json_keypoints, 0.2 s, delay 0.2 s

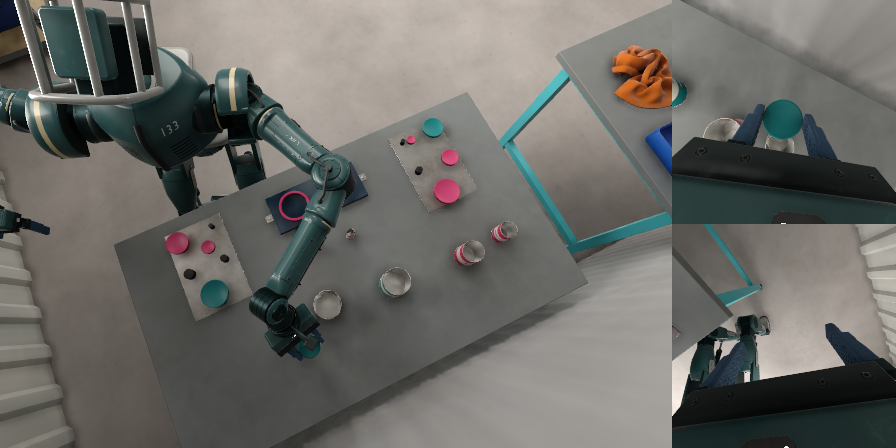R 281 -399 168, 0 0 -100, 0 -100 0, 110. L 634 333 187, 45 30 -84, 56 -83 0, 53. Base. Camera 590 399 1146, -25 3 -97, 9 100 0
{"right": {"points": [280.9, -399.4, 288.1, 280.9, -334.4, 168.1, 280.9, -464.4, 168.1]}, "left": {"points": [580.8, 296.7, 287.8, 654.8, 302.1, 186.6, 614.0, 363.2, 186.7]}, "base": [0.0, 0.0, 0.000]}

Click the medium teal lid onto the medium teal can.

{"right": {"points": [281.0, -399.3, 288.0, 281.0, -334.3, 168.0, 281.0, -464.3, 167.9]}, "left": {"points": [549.6, 262.1, 284.0, 620.0, 270.2, 182.1, 585.2, 323.3, 182.1]}}
